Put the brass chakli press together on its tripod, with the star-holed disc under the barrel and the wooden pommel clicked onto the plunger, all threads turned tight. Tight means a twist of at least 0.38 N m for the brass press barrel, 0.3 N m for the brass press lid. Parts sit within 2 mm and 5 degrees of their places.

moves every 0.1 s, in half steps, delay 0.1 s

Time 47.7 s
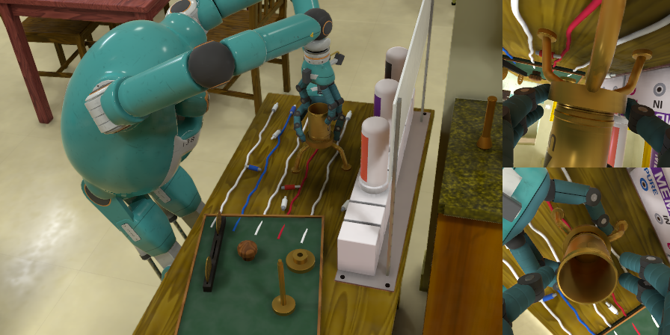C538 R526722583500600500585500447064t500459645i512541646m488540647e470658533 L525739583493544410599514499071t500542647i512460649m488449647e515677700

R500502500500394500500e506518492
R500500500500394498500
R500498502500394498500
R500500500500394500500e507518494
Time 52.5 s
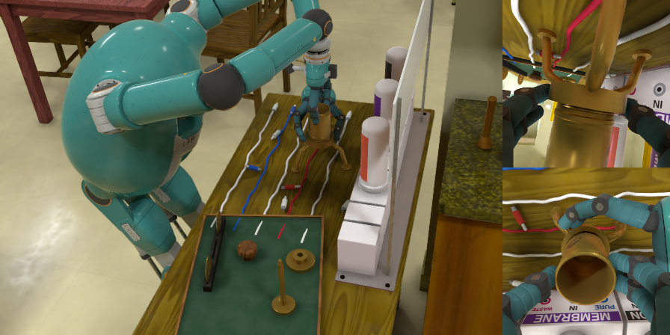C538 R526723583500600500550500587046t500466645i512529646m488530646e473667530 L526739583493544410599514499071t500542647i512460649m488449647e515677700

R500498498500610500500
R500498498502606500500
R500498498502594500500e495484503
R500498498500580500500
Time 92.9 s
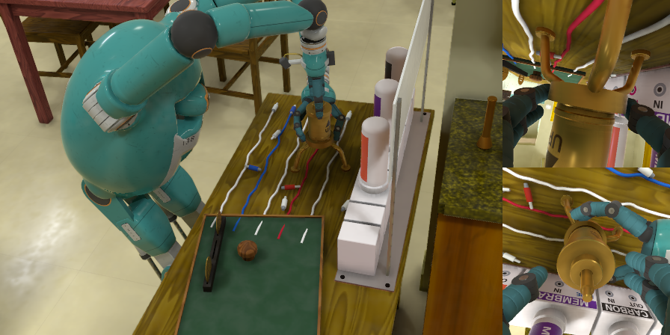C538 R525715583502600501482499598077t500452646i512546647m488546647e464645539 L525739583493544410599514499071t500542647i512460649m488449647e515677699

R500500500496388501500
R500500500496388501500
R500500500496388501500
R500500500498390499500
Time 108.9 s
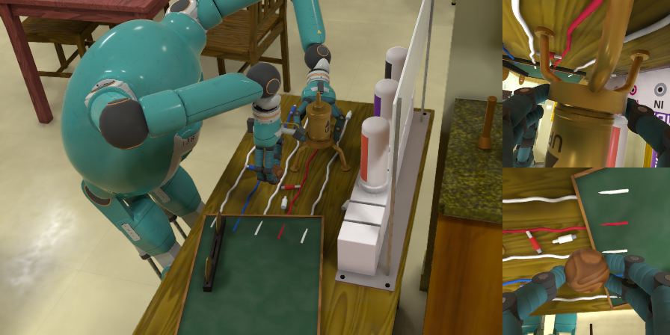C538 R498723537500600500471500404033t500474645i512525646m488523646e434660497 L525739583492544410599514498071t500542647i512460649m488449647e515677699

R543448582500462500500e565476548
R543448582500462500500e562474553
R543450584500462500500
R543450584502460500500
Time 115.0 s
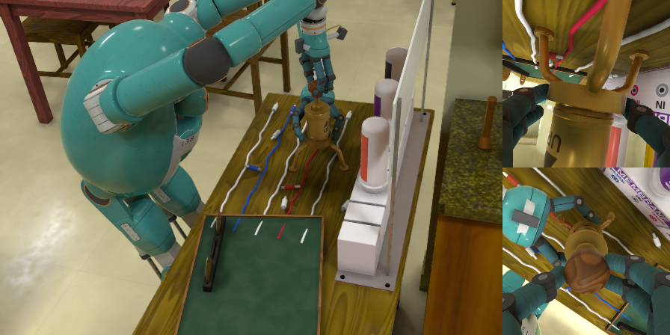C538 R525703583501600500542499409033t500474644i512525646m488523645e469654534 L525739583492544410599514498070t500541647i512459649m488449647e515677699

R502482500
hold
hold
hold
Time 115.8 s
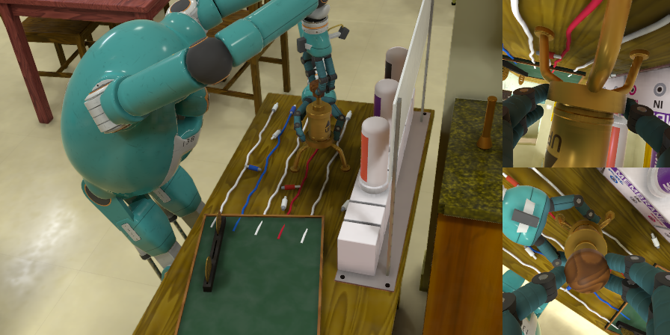C538 R526703583501600500542499409033t500474644i512525646m488523646e469654534 L526739583493544410599514499070t500542647i512459649m488449647e515677699

hold
Rt500517494i500486496m500487496 Lt500502499i500513499
Rt500501500i500499500m500499500 Lt500501500i500501500
Rt500499500i500501500m500501500 Lt500501500i500498500m500498500
Rt500498500i500503500m500503500 Lt500500501i500496500m500497500
Rt500498500i500504500m500504500 Lt500502500i500496500m500495500
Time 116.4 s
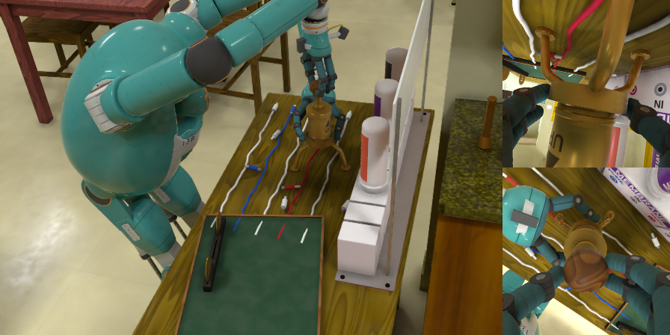C538 R526703583501600500542499409038t500471644i512527646m488525646e469654534 L525739583493544410599514498075t500545647i512458649m488448647e515677699

Rt500493500i500509500m500510500 Lt500510500i500490500m500492500
Rt500483500i500515500m500516500 Lt500518499i500482499m500485500
Rt500481500 Lt500516499i500484498m500488500
Rt500491500m500509500 Lm500495500
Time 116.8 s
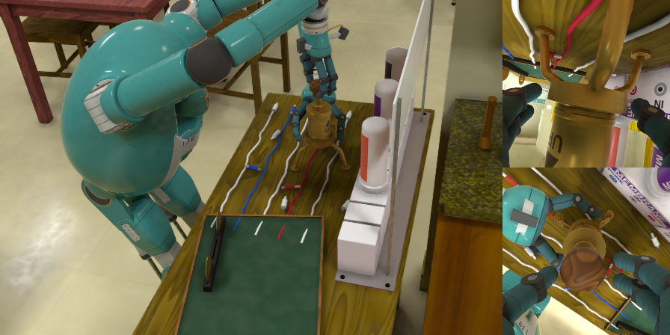C538 R525703582501600499542499409066t500456645i512539646m488539646e469654534 L525739583492544410599514498105t500560647i512442648m488433647e515677699

Rt500500501 Lm500503500
Lt500501499i500498499m500505500
hold
R500492500
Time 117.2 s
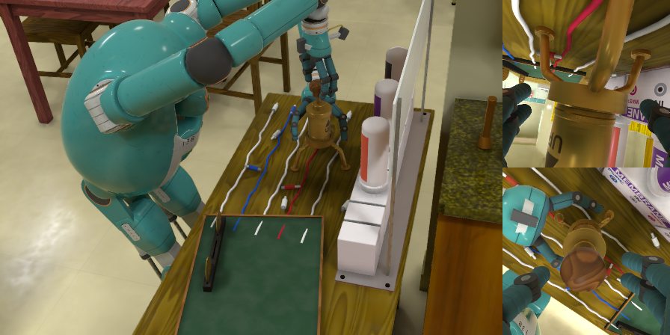C538 R525703583501600500542499409070t500456646i512542646m488543646e469654534 L525739583492544410599514498108t500563646i512438647m488437647e515677699

R500476500
R495460497
R487450491
R474452479 L500498508
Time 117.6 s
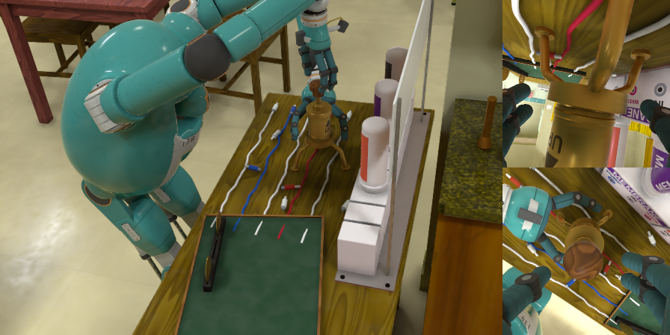C538 R524695582501600499542499409070t500456646i512542646m488543646e467652535 L525739583492544410599514498109t500563645i512438647m488438647e515677699

R461466466e465476465 L501496522
R453482458 L504494540
R451490458 L504490559
R454494462 L505490571
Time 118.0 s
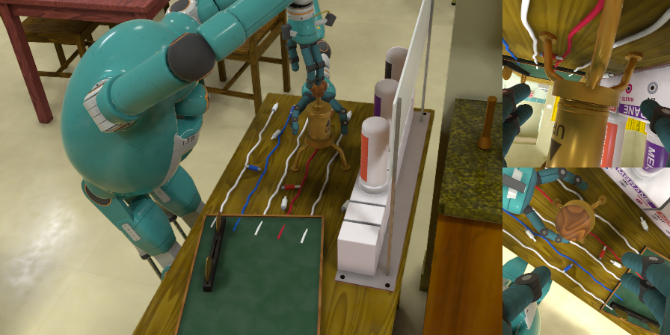C538 R515690574501600500542499409070t500456646i512542646m488543646e459648526 L526737591493544410599514499109t500563645i512438647m488438647e512675706

R464494470 L505488573
R476496479500500500500 L505490565
L504494549
R498500499 L501496531
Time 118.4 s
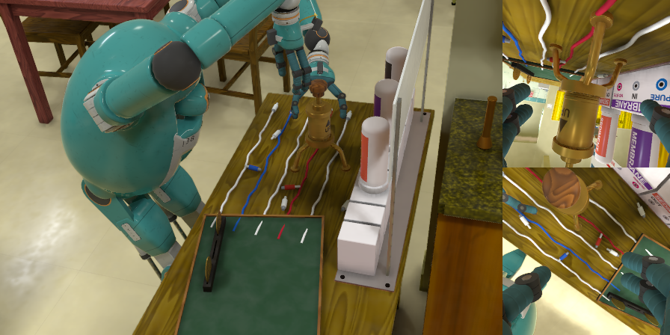C538 R509689569501600500542499409070t500456646i512542646m488543646e454648520 L527735605493544410599514499109t500563645i512438647m488438647e506672717

hold
L500500502
hold
hold
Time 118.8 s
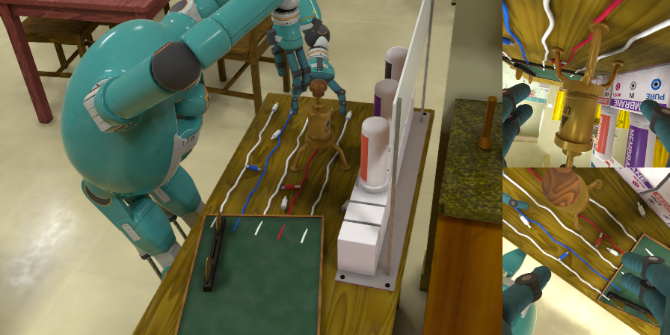C538 R509689569501600500542499409070t500456646i512542646m488543646e454648520 L527735607493544410599514498109t500563645i512438647m488438647e505671718

hold
hold
hold
hold
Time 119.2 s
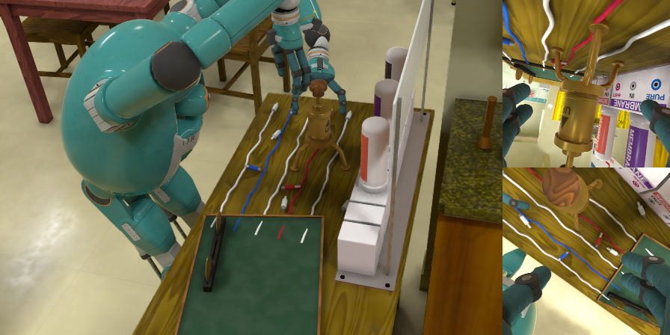C538 R509689569501600500542499409070t500456646i512542646m488543646e455648520 L527735607493544410599514498109t500563645i512438647m488438647e505671718

hold
hold
hold
hold
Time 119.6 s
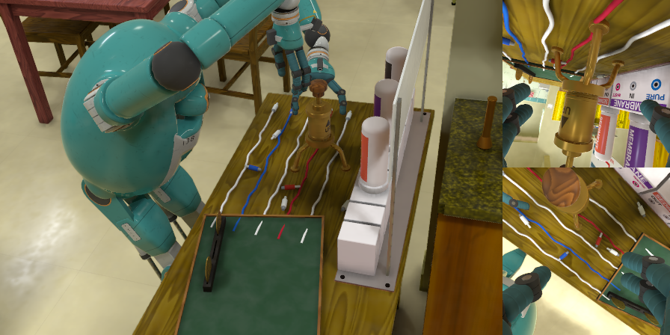C538 R509689569501600500542499409070t500456646i512542646m488543646e455648520 L527735607493544410599514498109t500563645i512438647m488438647e505671718

done
